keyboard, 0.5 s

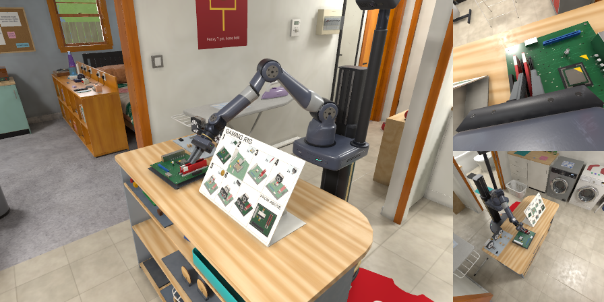R -174 593 1190, -55 69 -47, -65 0 76, 15. Base. Camera 666, -1 42 91, 100 2 0

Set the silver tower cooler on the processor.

> a1 r5 x3
